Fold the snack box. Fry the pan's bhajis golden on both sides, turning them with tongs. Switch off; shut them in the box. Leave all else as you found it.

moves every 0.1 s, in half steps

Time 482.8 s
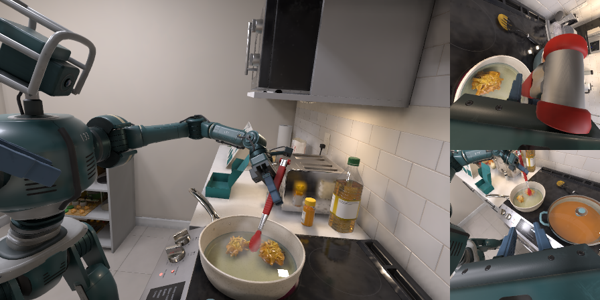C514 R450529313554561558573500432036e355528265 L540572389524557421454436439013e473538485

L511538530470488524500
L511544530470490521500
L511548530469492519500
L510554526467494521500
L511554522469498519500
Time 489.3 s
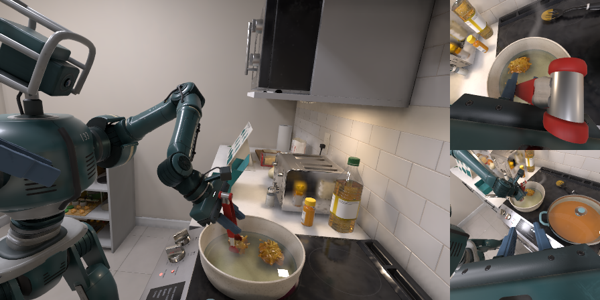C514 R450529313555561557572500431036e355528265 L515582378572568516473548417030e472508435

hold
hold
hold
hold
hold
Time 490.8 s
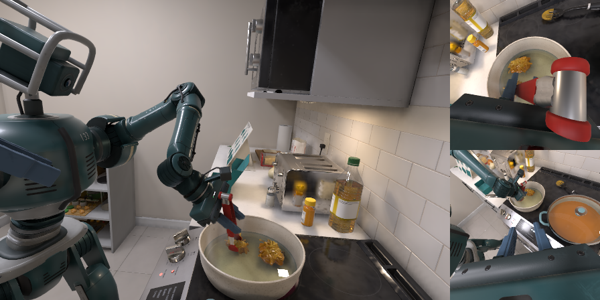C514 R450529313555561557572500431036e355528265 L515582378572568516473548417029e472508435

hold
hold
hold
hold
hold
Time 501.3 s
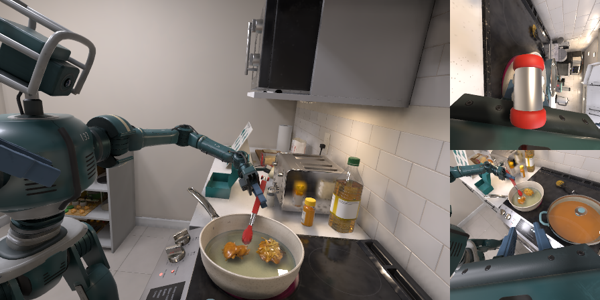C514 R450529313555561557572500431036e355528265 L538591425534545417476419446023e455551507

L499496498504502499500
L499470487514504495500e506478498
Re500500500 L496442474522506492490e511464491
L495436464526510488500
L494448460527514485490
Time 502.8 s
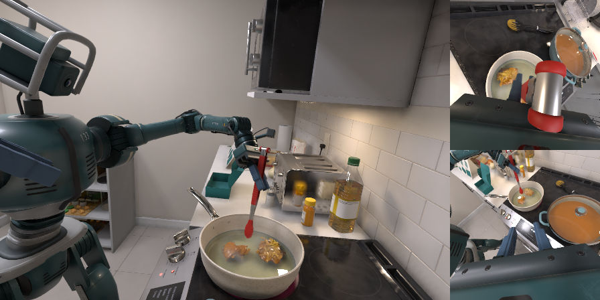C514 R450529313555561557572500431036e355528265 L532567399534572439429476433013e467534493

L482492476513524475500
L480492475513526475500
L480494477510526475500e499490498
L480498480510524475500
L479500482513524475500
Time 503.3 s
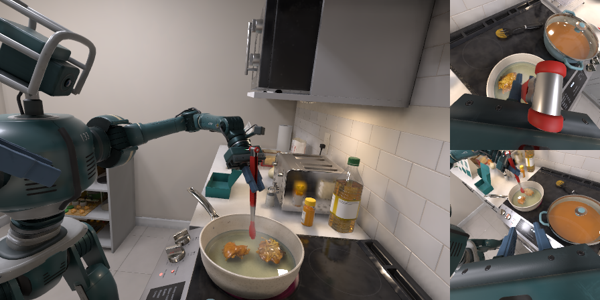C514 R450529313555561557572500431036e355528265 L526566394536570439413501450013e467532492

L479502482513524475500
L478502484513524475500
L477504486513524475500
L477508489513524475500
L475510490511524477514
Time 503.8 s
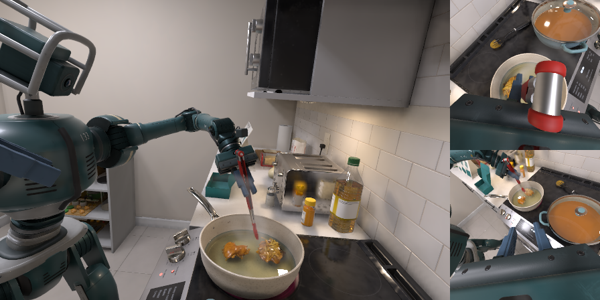C514 R450529313555561557572500431036e355528265 L520567390539569439408527472013e468532491

L475512493511524477500
L476514494513524475521
L476518494513526475500
L479524497511524477500
L494538500510516484500
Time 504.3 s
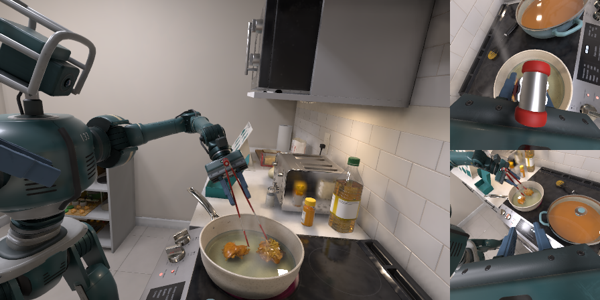C514 R450529313555561557572500431036e355528265 L515572388540567438412548496035e467533493

L510550499505508490500
L517542498
L516526500
L517512501e503496495
L518512503
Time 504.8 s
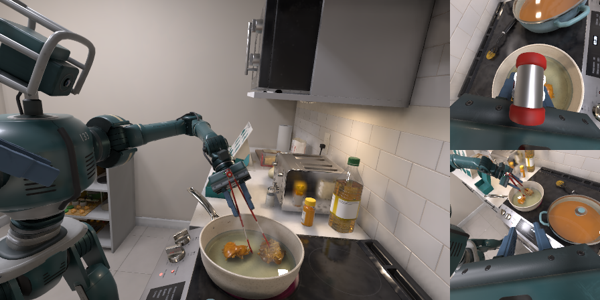C514 R449529313555561557572500431036e354528265 L519580388540567437414550498035e468536492

L515512502
L504510502501500502486
L498508501
L497508500
hold
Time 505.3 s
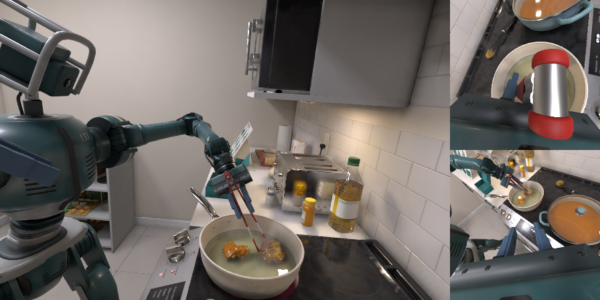C514 R449529313555561557572500431036e355528265 L519581388540567438413550498027e468536492

hold
L501504502500500500494
hold
hold
hold
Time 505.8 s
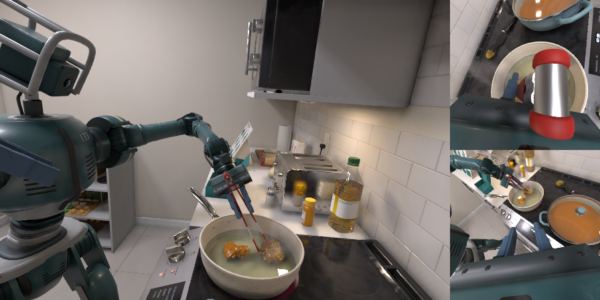C514 R449529313555561557572500431036e355528265 L519581388540567437414551498027e468536492

L502496499
L504486499500498503500
L513472491499490514500
L524458482495482525500
L527454476495480531500
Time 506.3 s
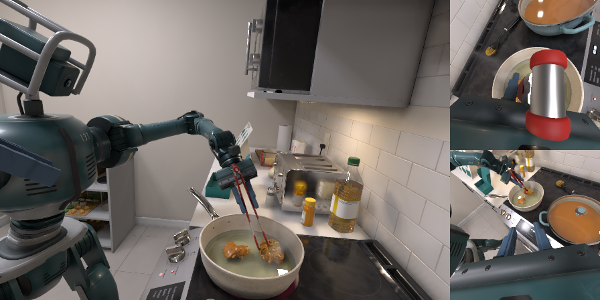C514 R450529313555561557572500431036e355528265 L522575386537571440408539490024e470534488

L528456478495478531494
L530458479495478531500
L528464483495480528494
L518478490497488518500
L506490498500494506494
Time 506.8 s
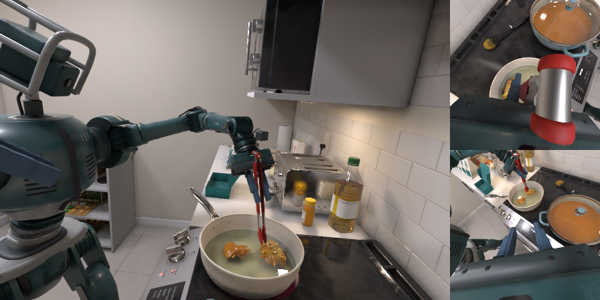C514 R450529313555561557572500431036e355528265 L529567382529577442405517475015e475529478

hold
L501500502499500498495
hold
L500500500
hold
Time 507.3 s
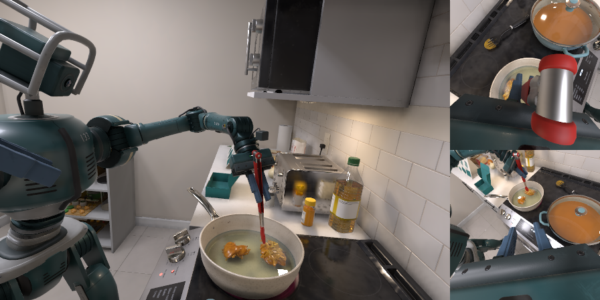C514 R450529313555561557572500431036e355528265 L529567382529576442405517474013e475529478

L498498501502500499496
L500500500500500500504
L500500500
L489502499502502493490
L469502498504504478500
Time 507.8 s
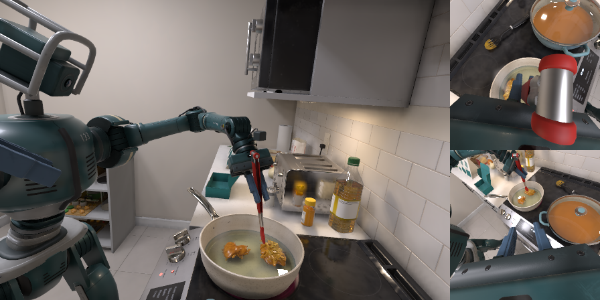C514 R450529313555561557572500431036e355528265 L527568382532576443405521475013e474529479

L454506495507508465500
L448508495507508462500
L449512497507508465500e486490520
L451516498507510465500
L452520497507510465516
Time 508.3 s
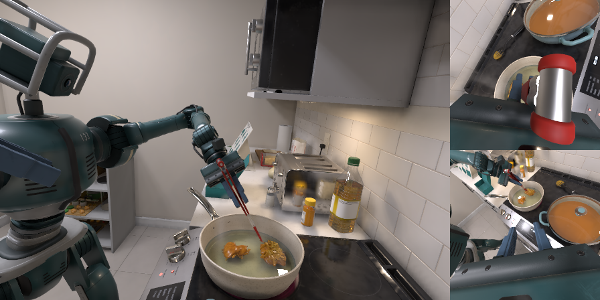C514 R450529313555561557572500431036e355528265 L514570381551565443416553485015e471527485

L455524500508508464500
L459526502507508462512
L462528502507510462500
L472536501505508469500
L490548501503506476500
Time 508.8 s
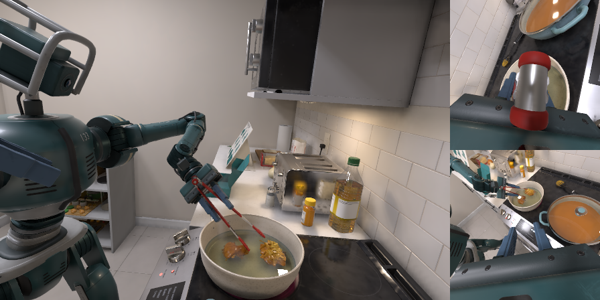C514 R450529313555561557572500431036e355528265 L504579381565550442436576493037e471534486

L508552503e507532496
L518544503500502494500e505520496
L520530501
L517524501
L515514502
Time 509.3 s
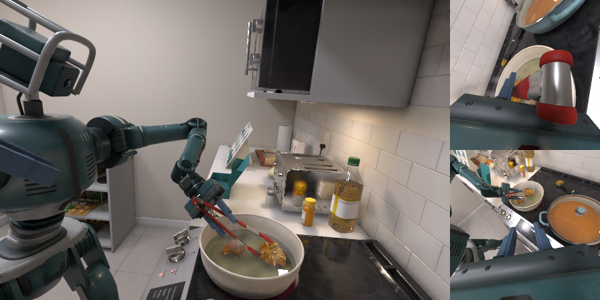C514 R450529313555561557572500431036e355528265 L509588381566547441439579494037e473540486

L518504503
L518498503
L520498501
L518498503
L518498503
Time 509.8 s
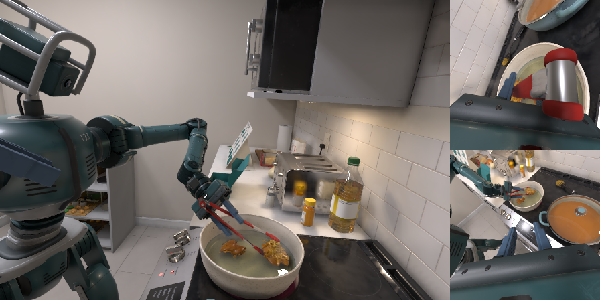C514 R450529313555561557572500431036e355528265 L513588382566547441439579494037e473540486

L518494503
L511488501
L508484501500500500490
L506484500500500500490
L503488500500500500490
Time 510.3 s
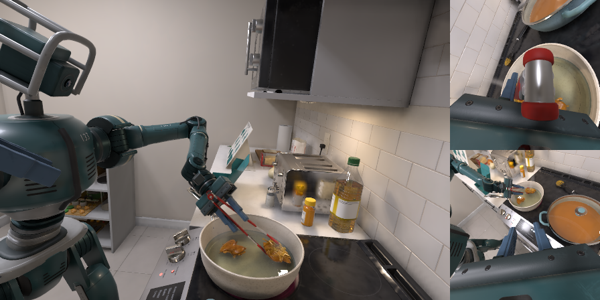C514 R450529313555561557572500431036e355528265 L516585382566547441438579494030e472539487

L500494500502500499490
hold
hold
hold
L500500500500500500493
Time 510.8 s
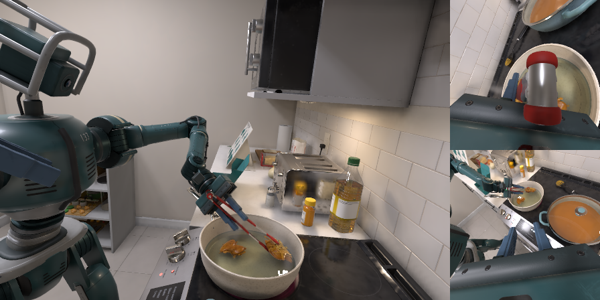C514 R450529313555561557572500431036e355528265 L516585382566547442439579495025e472538486

L500500500500500500504
hold
L501500502500498500504
hold
hold
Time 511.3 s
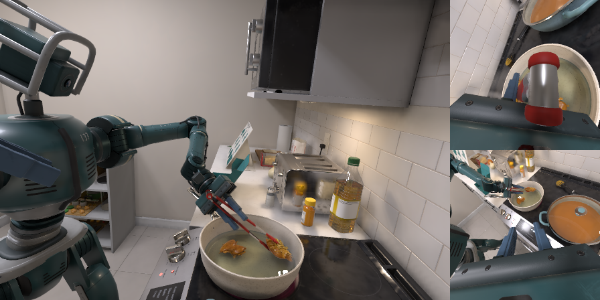C514 R450529313555561557572500431036e355528265 L516585382566547442439579494024e472538486

L499486514494508502500
L500470524487516506500
L510448518488508516504e472466532
L523436499491494526500e492438494
L528440481495484531504
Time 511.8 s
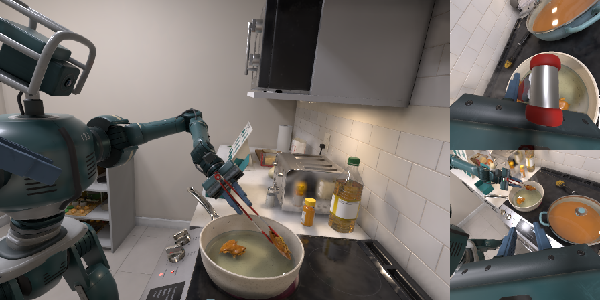C514 R450529313555561557572500431036e355528265 L519574385558551436428568489022e468532492

L529454475495480531500
L527462476494478529500
L527462479491476526500
L524464479491476526500
L525468480491476526504
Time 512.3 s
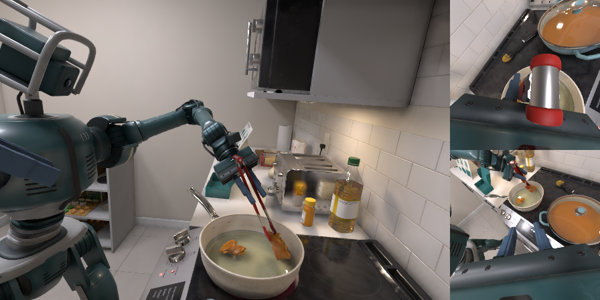C514 R450529313555561557572500431036e355528265 L526564378555563444417546469021e471522481

L524474482488476526500
L522482486487476525500
L521486490486476526500
L520488493486478526500
L520490496484478524500
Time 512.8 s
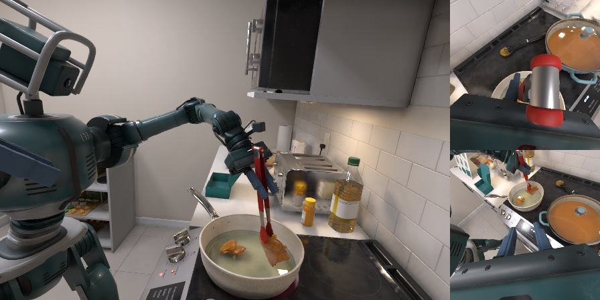C514 R450529313555561557572500431036e355528265 L532560375550569448417520447021e474520473

L520492498483476523500
L518494503482476521500e502498493
L518496508482476521500
L518498514480476523500
L517500520479476521500
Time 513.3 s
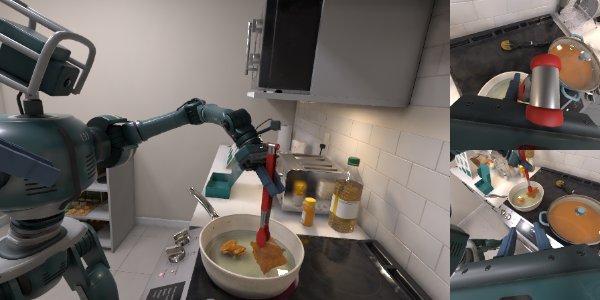C514 R450529313555561557572500431036e355528265 L537559377547570446430493429021e474521472

L517506525477478520500
L518508530477478520500
L518512535477476520500
L516514539476476518500
L513518542475476517500
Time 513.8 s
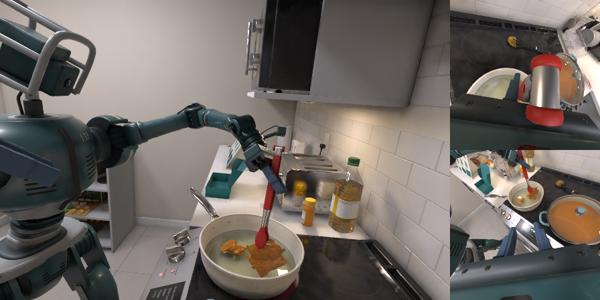C514 R450529313555561557572500431036e355528265 L541562386547566442450466420021e473526479

L513520542473478515500
L514524541471486515500
L517530541469494516500
L519538540468498518500
L517546538466500519500
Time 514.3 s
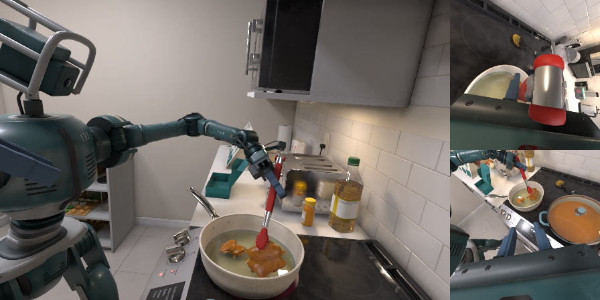C514 R450529313555561557572500431036e355528265 L545571396543556429465438430021e470536489

L516552534465500518500
L518554532466500516500
L516552531469500514500
L514546528474500512500
L511544525476500513500
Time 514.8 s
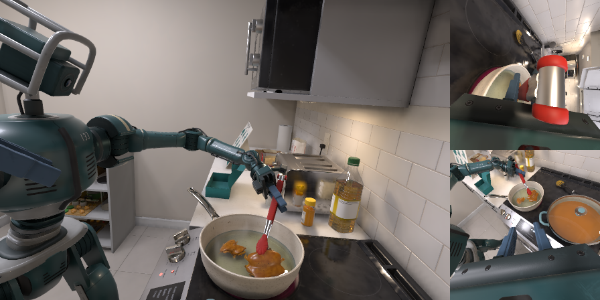C514 R450529313555561557572500431036e355528265 L549584404537540416475417450021e468553494

L510542523478500511500
L507532517487500506500
L506518510
L503506503500500500500
hold
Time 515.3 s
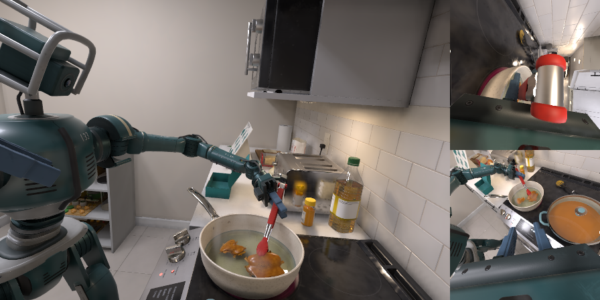C514 R450529313555561557572500431036e355528265 L551590408536534413478412457021e467560493

hold
L500496500503500497510
L500492503506500498508
L500488503506500498500
L501486504507500496500
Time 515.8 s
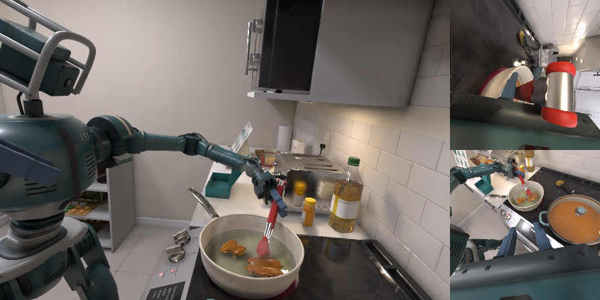C514 R450529313555561557572500431036e355528265 L551588408536536414477414454030e467558494

L504478507512500495500
L506466513515500492500
L506462513516500491500
L502460511516498491494
L484450506522498489500
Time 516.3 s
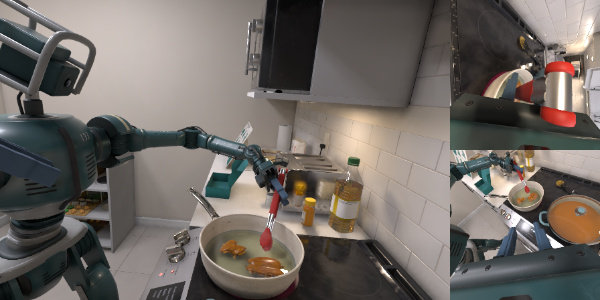C514 R450529313555561557572500431036e355528265 L552579411540546420471424442026e467551495

Re500500500 L465442499529498488500e483440520
L457442487532496485494
L455448473532496485500
L456456464531496486494
L453460461531498486500
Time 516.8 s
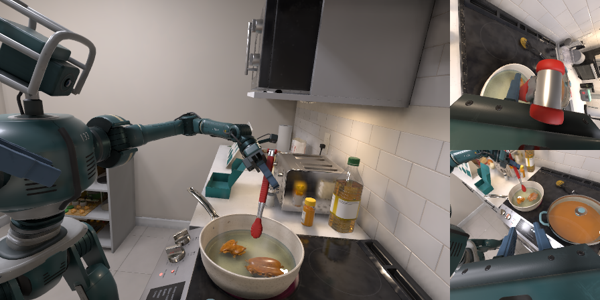C514 R450529313555561557572500431036e355528265 L540566405549560437464448422018e464537497

L452464460533498487494
L452466457533496487500
L452470454532496485494
L452472454532498485500e516450454
L452476454532498485500e515444444
